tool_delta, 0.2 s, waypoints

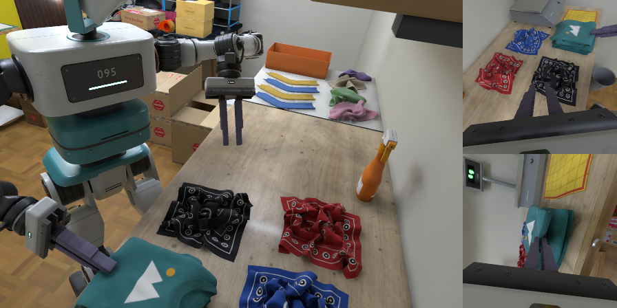R -194 532 339, 88 37 -31, -35 93 10, 7. L 40 432 664, 12 77 -63, -98 0 -18, 24. Base. Camera 1466, 5 58 81, 100 -9 0

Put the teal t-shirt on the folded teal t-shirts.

R500502497500500500501 L500500500 B500500500
